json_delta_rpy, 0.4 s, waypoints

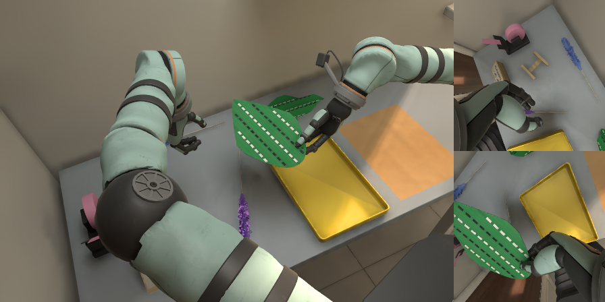R 447 -32 999, 6 99 -16, -1 -16 -99, 0, tips 13 34 104, 18 42 105, 3 44 105. L 609 103 1008, 6 -70 -71, 6 -71 71, 24, tips 12 -21 104, 18 -57 106, 4 -58 105. Base. Camera 147 346 1569, 53 -35 -77, -64 -77 -8

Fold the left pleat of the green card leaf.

{"right": {"position": {"x": 0.1, "y": 0.6, "z": 0.2}, "rotation": {"roll": 0.2, "pitch": 0.0, "yaw": 0.0}, "thumb": {"thumb_x": 1.3, "thumb_y": 10.6, "thumb_z": -3.4}, "index": {"index_x": -1.0, "index_y": -6.6, "index_z": -2.3}, "middle": {"middle_x": 0.3, "middle_y": -3.0, "middle_z": -1.0}}, "left": {"position": {"x": -0.4, "y": 0.4, "z": -0.6}, "rotation": {"roll": -0.2, "pitch": 0.2, "yaw": -0.3}, "thumb": {"thumb_x": 0.2, "thumb_y": 0.1, "thumb_z": 0.0}, "index": {"index_x": 0.0, "index_y": -0.1, "index_z": 0.0}, "middle": {"middle_x": 0.0, "middle_y": -0.2, "middle_z": 0.0}}, "base": {"forward": -49.3, "left": -30.5, "turn_left": -8.3}}
